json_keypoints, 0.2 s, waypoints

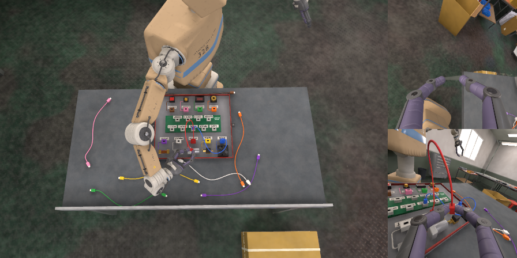R 267 -477 138, 22 95 -21, 95 -16 26, 6, tips 0 -12 146, 0 10 146. L 464 350 282, 59 -2 -80, 53 -75 41, 27, tips 0 22 146, 0 -22 146. Base. Camera 461 -776 1437, -17 29 -94, 87 49 0
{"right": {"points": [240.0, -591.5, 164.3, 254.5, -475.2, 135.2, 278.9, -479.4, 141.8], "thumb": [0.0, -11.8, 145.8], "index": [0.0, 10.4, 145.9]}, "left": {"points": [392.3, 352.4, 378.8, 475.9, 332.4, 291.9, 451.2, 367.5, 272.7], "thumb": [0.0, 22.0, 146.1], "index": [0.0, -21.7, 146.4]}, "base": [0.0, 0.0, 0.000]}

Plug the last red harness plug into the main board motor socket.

{"right": {"points": [240.3, -591.6, 164.4, 257.3, -475.8, 136.0, 276.6, -479.1, 141.2], "thumb": [0.0, -0.9, 141.3], "index": [0.0, -7.8, 137.6]}, "left": {"points": [392.6, 352.7, 378.6, 476.1, 332.6, 291.6, 451.5, 367.6, 272.5], "thumb": [0.0, 21.8, 146.1], "index": [0.0, -21.5, 146.4]}, "base": [0.1, -0.1, 0.000]}
